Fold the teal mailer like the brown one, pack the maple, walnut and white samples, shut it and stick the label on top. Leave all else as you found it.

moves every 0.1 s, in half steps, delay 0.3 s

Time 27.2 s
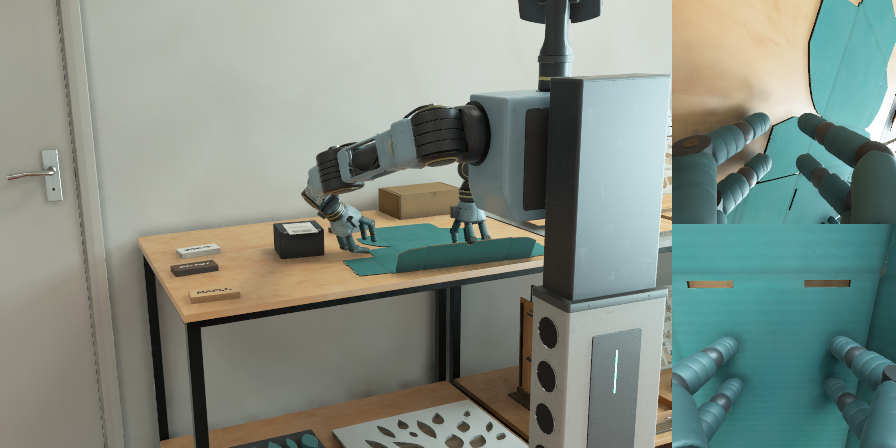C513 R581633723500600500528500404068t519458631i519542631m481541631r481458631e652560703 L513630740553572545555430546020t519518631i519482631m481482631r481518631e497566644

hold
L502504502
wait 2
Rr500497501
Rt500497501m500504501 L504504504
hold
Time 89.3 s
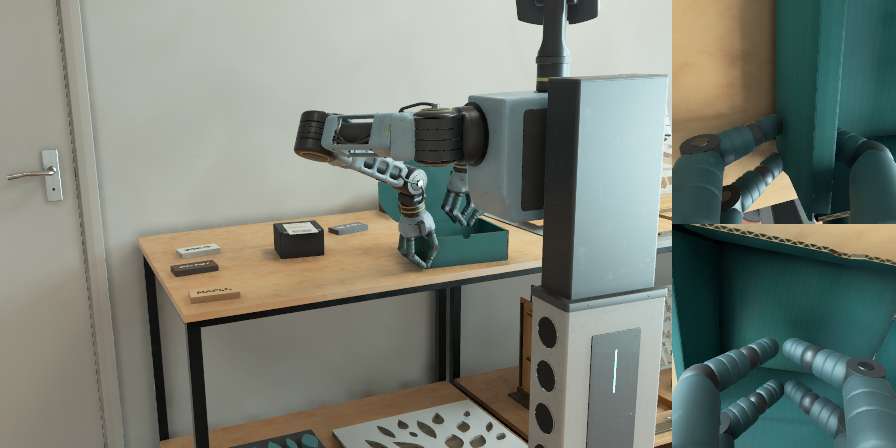C513 R576614727496600507410500456006t519487630i519510629m481510629r481490629e652563702 L547631700517596523594477526003t518512629i519493627m481495632r481504632e487546639

hold
hold
R502498498
R500498498500498500500 L502500498
R486486493502472502500 L502504498
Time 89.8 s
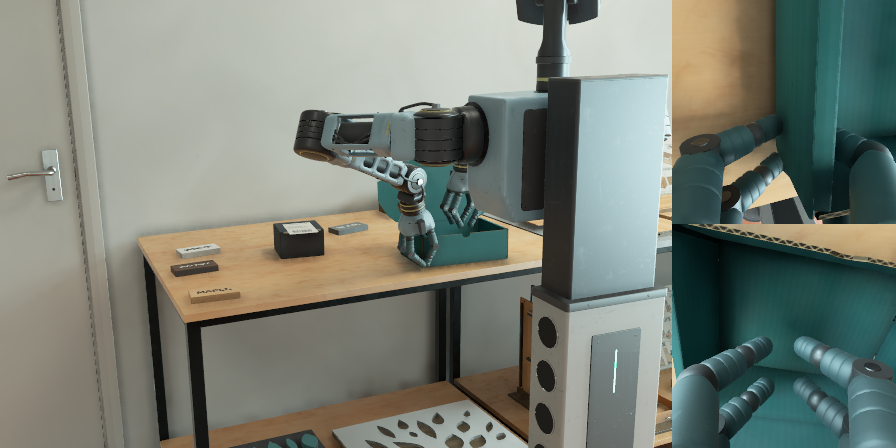C513 R576614727496600507410500456015t519484631i519515631m481516631r481484631e652563702 L547630700517596523594477526003t518512629i519493627m481495632r481504632e487546639

R464472490502432504500 L502508498
R445466485504398508500 L502508498
R431472484504380508500 Li499523485r500464473
R423478484506374508500 L500502498
R419482486506372508500
R421490486506382508500
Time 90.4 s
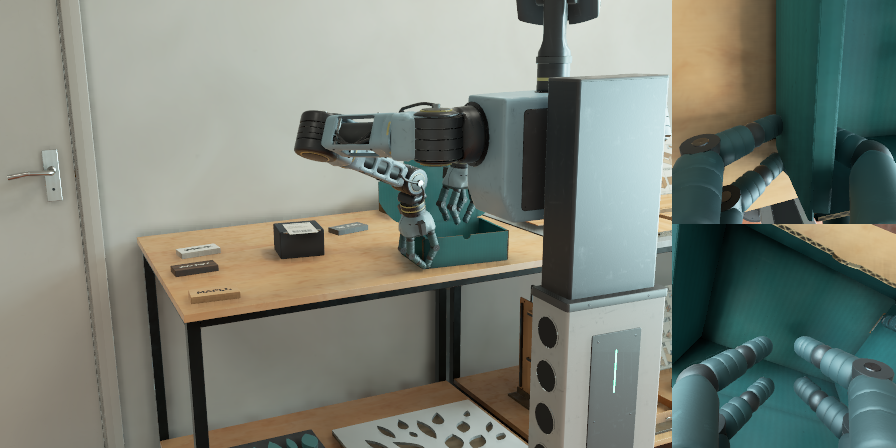C513 R571610726492600506428498430015t519484631i519516631m481516631r481484631e649561702 L547631700517596523594477526003t518512629i519493627m481495632r481504632e487546639

R421502484504396508500
R435520485504426506500
R457532488
R478536493
R492534496
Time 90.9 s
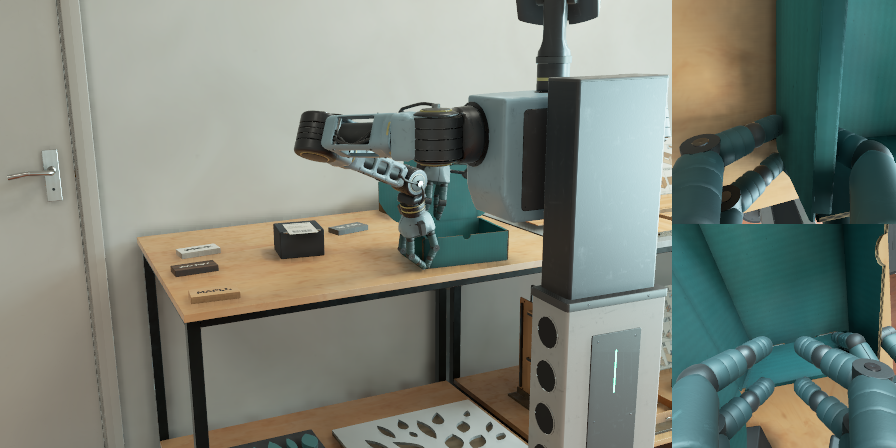C513 R552608723484599496516499401015t519484631i519516631m481516631r481484631e632558700 L547631700517596523594477526003t518513629i519493626m481495632r481504632e487546639

R500528498
R502524498
R504520498500500500500
R506524500 L502502498
R506530500
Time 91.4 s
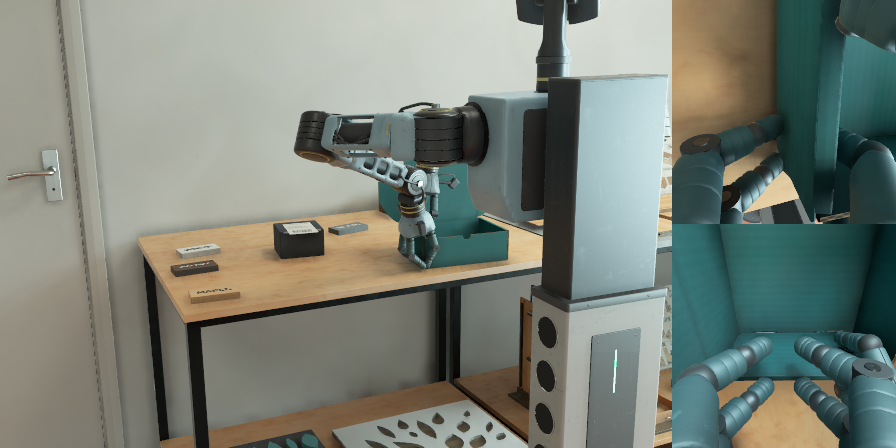C513 R547614722483599496527500404015t519484631i519516631m481516631r481484631e629560698 L547631699517596523594477526003t518513629i519494626m481495632r481504632e487546639

R506536500
R506536500 Lt500484493i499521487
Rm500501502e494502498
Rr500500502
hold
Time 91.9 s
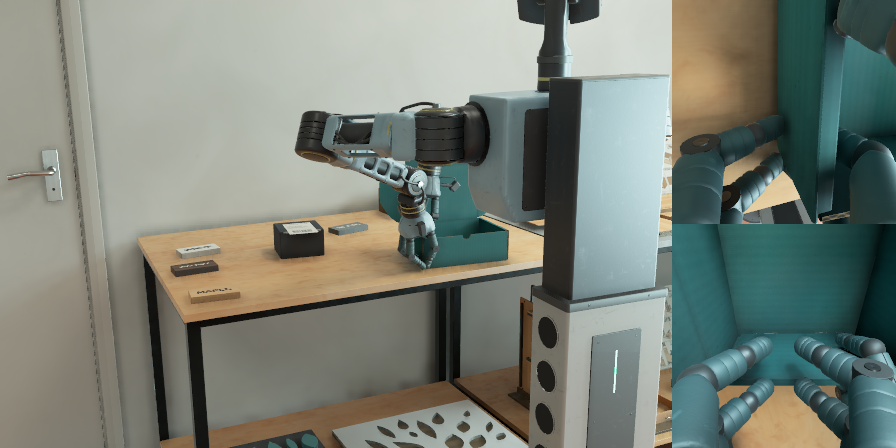C513 R547615722482598496527501404015t519484631i519516631m481516630r481484630e629561698 L547632699517596523594477526003t518513629i519494626m481495632r481504632e488547639

Rm500501503
Rr500500503
hold
Rm500501504
R510524499 L502506500498500500500t500489495i499514492m500526485r500474484
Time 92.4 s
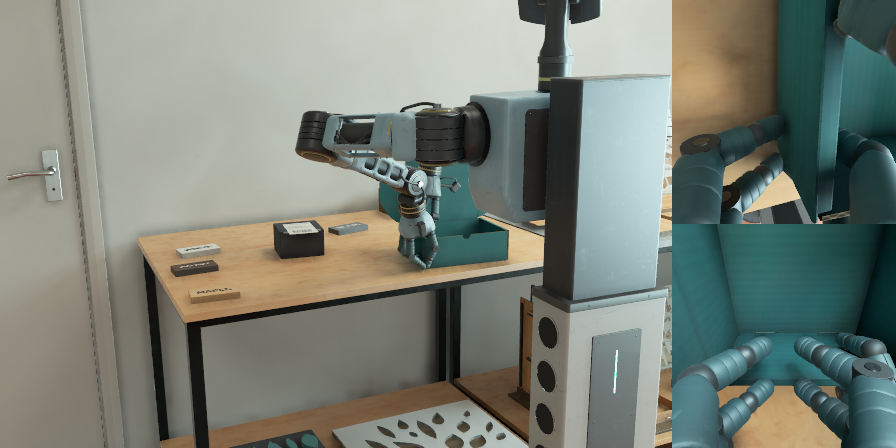C513 R548615722480598495527501404015t519484631i519516631m481516630r481484630e630560698 L547632699517596524594477526003t518513629i519494626m481495632r481504632e488547639

R522494501 L502502500t500497499i500503498m500506497r500494497
R538470502 L502498498t500502500i500498500m500499500r500502500
R560464499500500492500m500504502 Lt500503500i500496501m500497500r500503500
R584464494502500492500m500501499r500500499 L504488494t500506500i500492502m500492499r500508499
R621474490503500490500m500500498 L504470492t500510501i500486504m500485499r500516499
R649478488503500488500m500499498 L505442490t500508501i500487504m500488499r500514499
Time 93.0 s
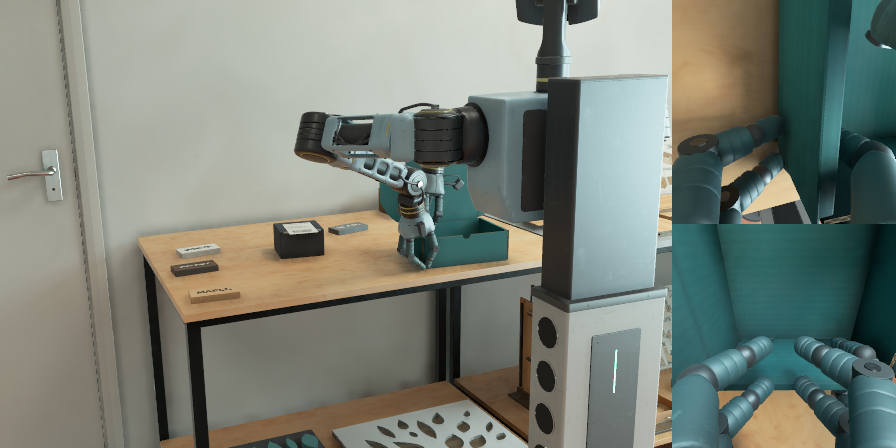C513 R551613722483598495527500404015t519484631i519516631m481516633r481484633e632560699 L547632700517596523594477526007t518516630i519493626m481493632r481506633e488547639

R669480489503500486500r500500499 L505396490t500501501i500494503r500509499
R675480489503500486500 L497372488500498500500t500505501i500490502m500489500r500511499
R677480489503500486500 L473400481498486496500t500516500i500480501m500479499r500520499
R675480487501500484500e640476469 L437444471496472492500t500520501i500478501m500478500r500522500e463478434
R673480487501500484500e634470457 L396476458497452486500t500514500r500516500e451496395
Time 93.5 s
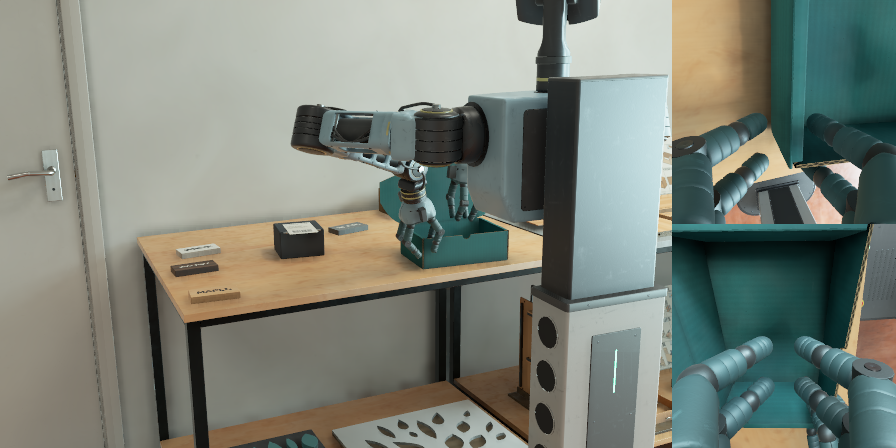C513 R579608721489599498527501404015t519484631i519516631m481516631r481484631e656559703 L547620698517596523594477526028t518524631i519479630m481479631r481521632e486543637

R663480489501500486500 L363486449497438480500i500491500e449508363
R639484489501500490500 L347488440499430478500
R605486490 L341488438501428476500
R562492493 L341490438503426478500
L339490437505426478500
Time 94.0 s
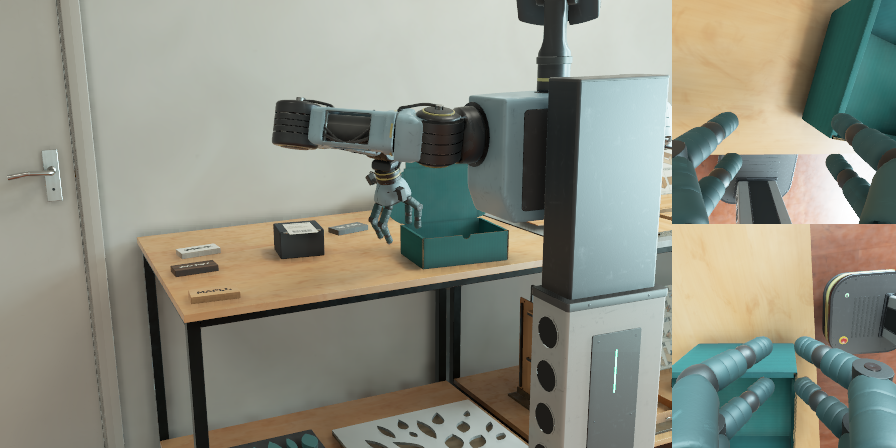C513 R615604719498600500527501404015t519484631i519516631m481516631r481484631e686554696 L529609691518595527580470552070t518544631i519457631m481457631r481543632e477538619

L339490437507426480500
L339490437511426481500
L341490436513426483500
L339490435515424485500
L341488436517424487500e538520422
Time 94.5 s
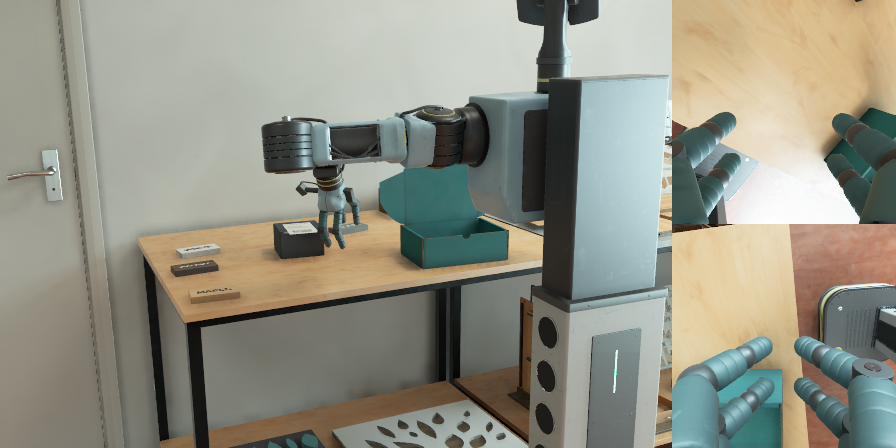C513 R625602718500600500527500404015t519484631i519516631m481516631r481484631e697552689 L495606679517590540536456583071t518544631i519456631m481456631r481544631e475544584

L341488438519426489500e535522436
R502500498 L343490438521426489500e531522452
L341490438520428491500
L341488438518436495500
L349488442514450499500
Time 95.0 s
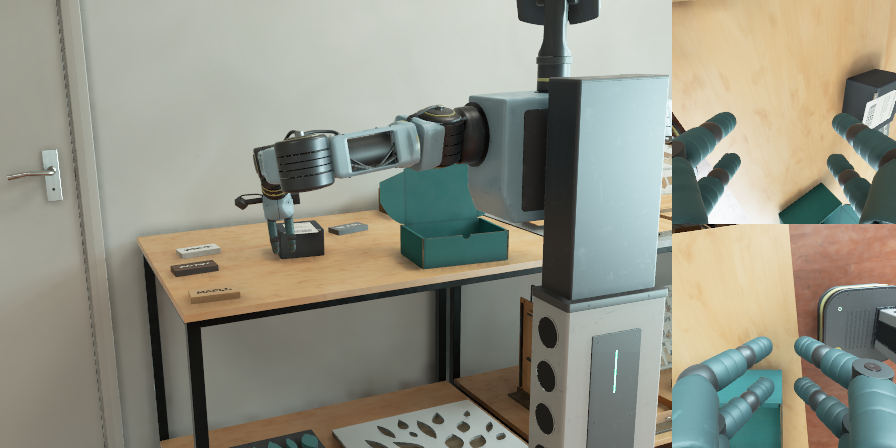C513 R625602718500600500527500404015t519484631i519516631m481516631r481484631e696552689 L460604666500583556483445582071t518544631i519456631m481456631r481544631e482549564

L372490451508470500500e496504508
L404492463
L445494477500494502500
hold
hold
